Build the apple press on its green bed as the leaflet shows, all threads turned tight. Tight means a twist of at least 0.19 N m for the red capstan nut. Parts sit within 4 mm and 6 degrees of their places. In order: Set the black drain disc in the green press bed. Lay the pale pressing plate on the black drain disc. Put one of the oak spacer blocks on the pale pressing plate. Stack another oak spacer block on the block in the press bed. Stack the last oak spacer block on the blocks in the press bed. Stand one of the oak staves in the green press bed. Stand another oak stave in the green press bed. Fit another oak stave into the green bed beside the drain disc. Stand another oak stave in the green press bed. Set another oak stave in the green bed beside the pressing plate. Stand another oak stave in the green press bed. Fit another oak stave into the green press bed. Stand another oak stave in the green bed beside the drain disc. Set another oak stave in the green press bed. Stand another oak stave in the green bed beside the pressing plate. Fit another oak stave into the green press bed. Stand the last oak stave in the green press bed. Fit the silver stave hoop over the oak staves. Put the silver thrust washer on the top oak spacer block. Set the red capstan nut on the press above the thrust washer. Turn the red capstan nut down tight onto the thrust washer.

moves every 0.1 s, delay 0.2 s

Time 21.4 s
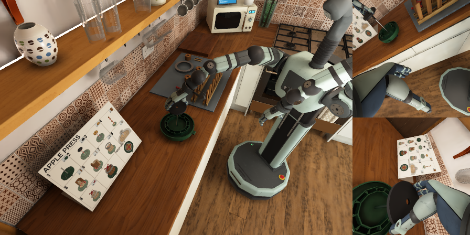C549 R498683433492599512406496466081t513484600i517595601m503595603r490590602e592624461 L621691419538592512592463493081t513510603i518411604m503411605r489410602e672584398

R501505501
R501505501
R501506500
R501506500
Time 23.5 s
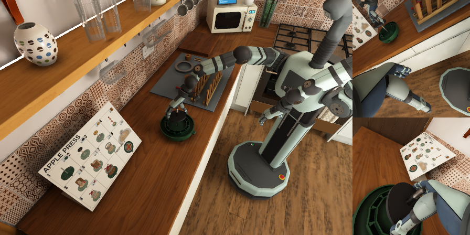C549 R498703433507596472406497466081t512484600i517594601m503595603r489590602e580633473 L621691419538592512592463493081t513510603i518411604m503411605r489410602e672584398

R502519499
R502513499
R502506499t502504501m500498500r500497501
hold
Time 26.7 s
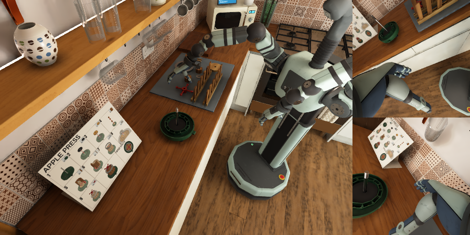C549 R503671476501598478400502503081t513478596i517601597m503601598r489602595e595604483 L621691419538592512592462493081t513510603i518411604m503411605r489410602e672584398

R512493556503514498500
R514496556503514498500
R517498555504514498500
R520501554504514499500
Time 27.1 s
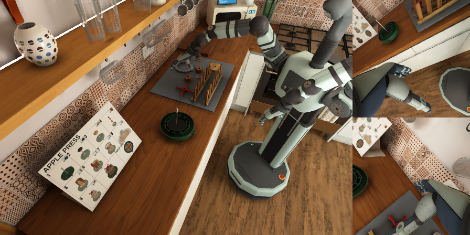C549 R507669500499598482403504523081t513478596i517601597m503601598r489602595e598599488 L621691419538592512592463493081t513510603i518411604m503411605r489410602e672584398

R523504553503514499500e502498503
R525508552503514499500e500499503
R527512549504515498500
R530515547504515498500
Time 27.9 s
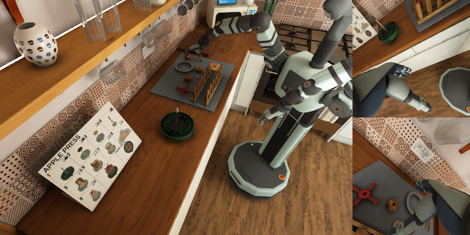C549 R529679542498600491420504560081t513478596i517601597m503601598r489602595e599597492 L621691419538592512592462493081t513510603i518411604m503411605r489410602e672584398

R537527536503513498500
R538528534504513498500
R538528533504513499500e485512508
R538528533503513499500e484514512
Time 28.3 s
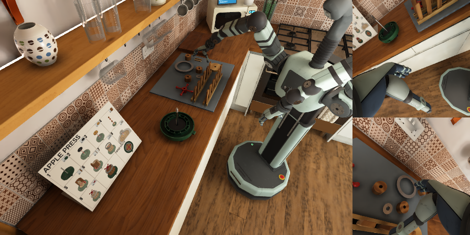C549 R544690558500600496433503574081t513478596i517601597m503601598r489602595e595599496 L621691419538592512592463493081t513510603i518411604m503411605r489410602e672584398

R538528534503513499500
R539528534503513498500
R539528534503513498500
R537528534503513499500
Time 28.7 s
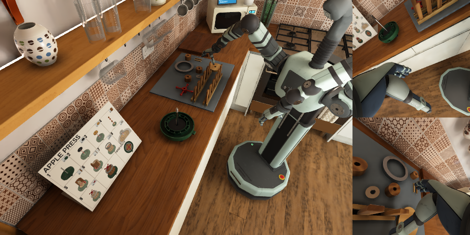C549 R560702572501600500448500585081t513478596i517601597m503601598r489602595e589605503 L621691419538592512592463493081t513510603i518411604m503411605r489410602e672584398

R535528532503512499500
R532526528503511499500
R522522518502507499500
R512518509501503500500
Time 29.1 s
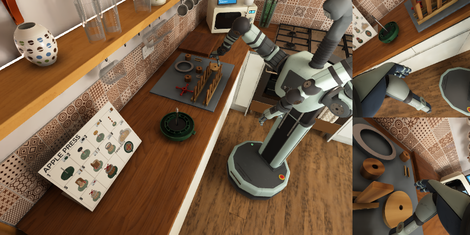C549 R574714585503600503463498593081t513478596i517601597m503601598r489602595e583613515 L621691419538592512592463493081t513510603i518411604m503411605r489410602e672584398

R505510503
hold
hold
hold
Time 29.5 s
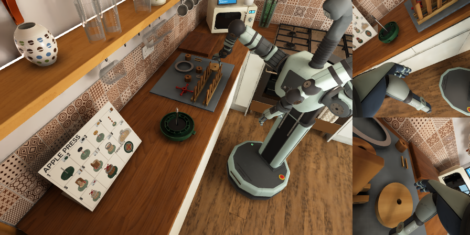C549 R577719588504600504466497594081t513478596i517601597m503601598r489602595e581617519 L621691419538592512592463493081t513510603i518411604m503411605r489410602e672584398

hold
hold
R501499499
R501499498
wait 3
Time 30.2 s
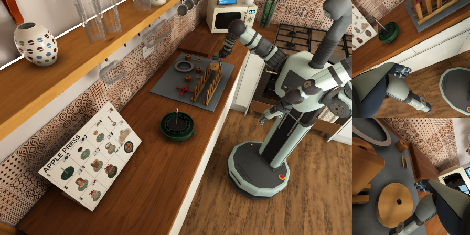C549 R577719587504600504466497594081t513478596i517601597m503601598r489602595e581617519 L621691419538592512592463493081t513510603i518411604m503411605r489410602e672584398

R500504500
R499509499
R498512498
R498512498
R499510499
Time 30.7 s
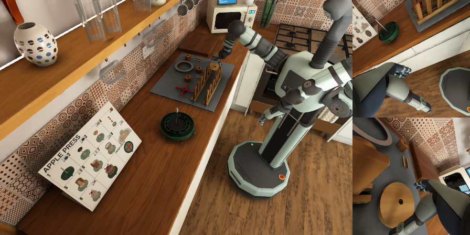C549 R576722587504600504466497594081t513478596i517601597m503601598r489602595e580620519 L621691419538592512592463493081t513510603i518411604m503411605r489410602e672584398

R501508500
R501507499
R501506499
R501504499
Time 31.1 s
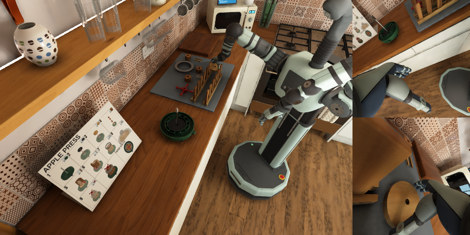C549 R576726587504600504466497594081t513478596i517601597m503601598r489602595e579623520 L621691419538592512592462493081t513510603i518411604m503411605r489410602e672584398

hold
hold
hold
R502499500t500503502i500497502m500497502r500497502
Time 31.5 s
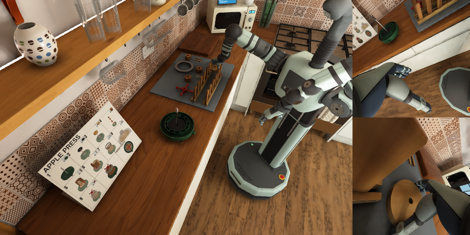C549 R575728587504600504466497594081t513478596i517601597m503601598r489602595e578624521 L621691419538592512592463493081t513510603i518411604m503411605r489410602e672584398

R502500500t500505503i500495503m500495503r500495503
R501500500i500495503m500495503r500495503
Rt500501501i500496503m500495503r500495503
Rt500499499i500501500m500495503r500496503
Rr500496503
Rm500494503r500496503
Rm500494503r500494502
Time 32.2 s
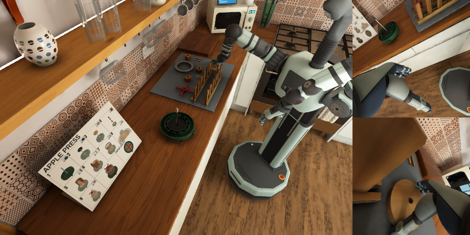C549 R575728587503600505466497594081t512479597i517598599m503596602r489595600e578624521 L621691419538592512592463493081t513510603i518411604m503411605r489410602e672584398

Rm500493503r500494501
Rm501493502r500494501
Rm501492502r500495500
Rr500499500
hold
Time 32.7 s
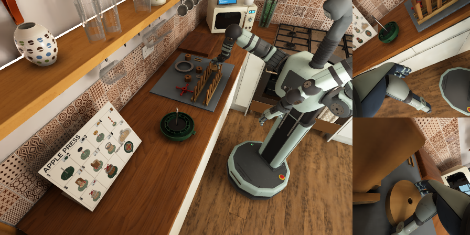C549 R575727587503600505466496594081t513478597i517599599m503594604r489587602e578624521 L621691419538592512592463493081t513510603i518411604m503411605r489410602e672584398

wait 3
Rm500496501
Rt500503502i500496502r500501500
Rt500507504i500494503m500495501
Rt500510504i500492503m500493501
hold
Rt500508503i500492503m500491502r500497501
R502500499
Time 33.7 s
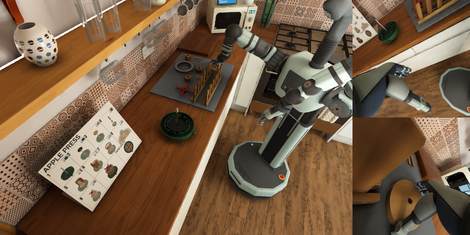C549 R575727587503600505466496594081t513483600i517595601m503594604r489589602e578624521 L621691419538592512592463493081t513510603i518411604m503411605r489410602e672584398

R502498499m500491502
R502496499
R501493499
R501490499
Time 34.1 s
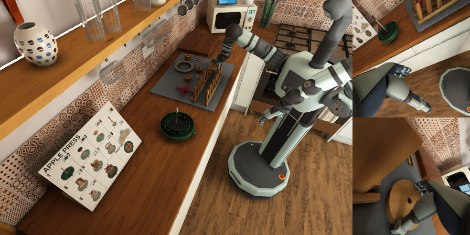C549 R576727587504600504466497594081t514484600i517595601m503593604r489588602e579623521 L621691419538592512592462493081t513510603i518411604m503411605r489410602e672584398

R501487499t497506501i500492503
R502476499500497500500
R501465499500494500500
R501454499500491500500
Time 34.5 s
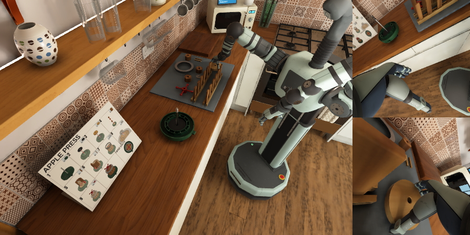C549 R575721587504600504465497593081t514484600i518595601m503593604r489588602e581619519 L621691419538592512592462493081t513510603i518411604m503411605r489410602e672584398

R499449497500489500500
R493449490500487500500e522469480
R483453482500486500500
R473461473500487500500t497505501m501491502r501498500
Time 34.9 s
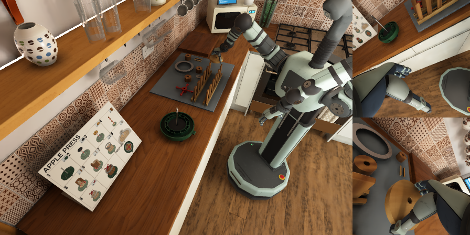C549 R574702585503600505451497587081t513484600i518595601m503593604r489588602e589605513 L621691419538592512592463493081t513510603i518411604m503411605r489410602e672584398

R466469467500488500500
R463475464500488500500
R463477464500488501500
R463478464500488501500
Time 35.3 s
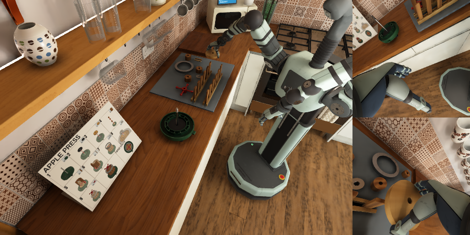C549 R560688573502600506436497576081t512484600i518595601m503592605r490587602e595599499 L621691419538592512592462493081t513510603i518411604m503411605r489410602e672584398

R463477463500488500500
R462477463499488500500
R462477463499488500500e504502483
R463478462500488501500
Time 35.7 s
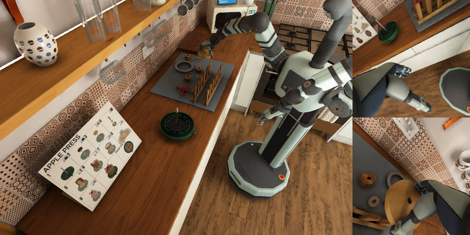C549 R544679558501600506423497564081t512484600i518594601m504592605r490587602e599598490 L621691419538592512592463493081t513510603i518411604m503411605r489410602e672584398

R464480460500488501500
R466481459500488500500
R468483457500487500500t498505502r500497501
R470485454500487501500
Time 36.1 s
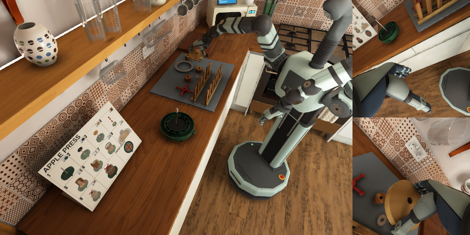C549 R528671542500600506413497550081t512484600i518594601m504592605r490587602e600599485 L621691419538592512592463493081t513510603i518411604m503411605r489410602e672584398

R472487452500487501500
R474490450500487500500
R476492448500487500500
R479495447500487500500t499506501i499493502m500493501r501498500
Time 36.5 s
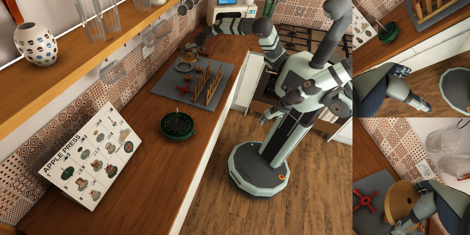C549 R515666522499600506406497533081t512483600i518594601m504592605r489587602e600600481 L621691419538592512592463493081t513510603i518411604m503411605r489410602e672584398

R482498446500487501500
R485501445500487501500
R488502444500487501500
R490505444500487500500e495513485
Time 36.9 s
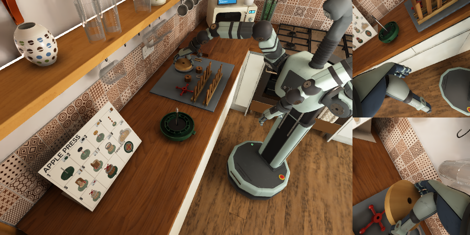C549 R506665500497600506401496515081t513484600i518594601m503592605r490587602e599603477 L621691419538592512592463493081t513510603i518411604m503411605r489410602e672584398

R492507444500488500500
R494509444500488500500
R495509444500488501500
R496509445499488501500
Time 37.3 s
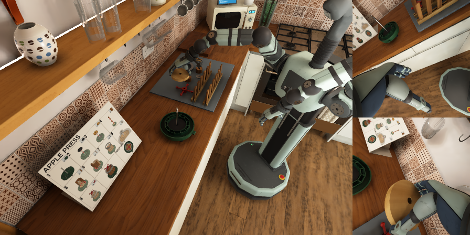C549 R502668476496600505400497497081t513483599i518594601m503592605r490587602e597608471 L621691419538592512592463493081t513510603i518411604m503411605r489410602e672584398

R496510444499488500500
R496510444500488500500
R496511445500489500500
R496511448500489500500
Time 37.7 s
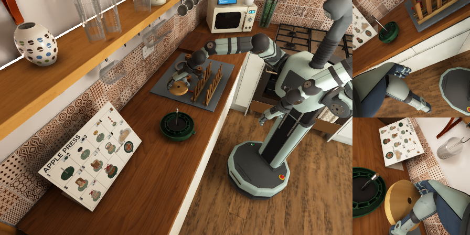C549 R499673453495600504402496480081t513483599i518594601m503592605r490587602e595614467 L621691419538592512592463493081t513510603i518411604m503411605r489410602e672584399

R497512455500490501500
R499514471500493501500
R500515486
R501510496
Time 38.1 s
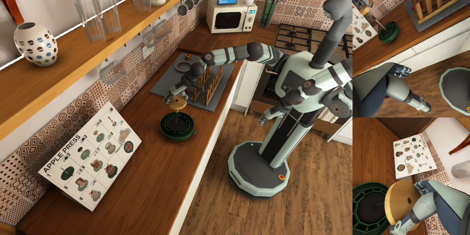C549 R497678434494600504406496467081t513483599i518594601m503592605r490587602e590622465 L621691419538592512592463493081t513510603i518411604m503411605r489410602e672584399

hold
hold
hold
Rt499505502r500497501
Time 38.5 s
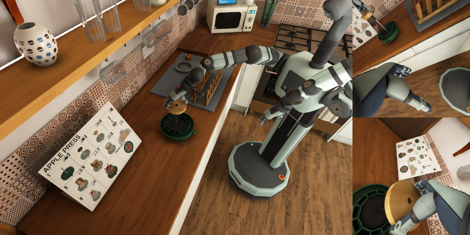C549 R497681433494600504406496466081t513483599i518594601m503592605r490587602e589624464 L621691419538592512592463493081t513510603i518411604m503411605r489410602e672584399

hold
hold
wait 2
R502498502
hold
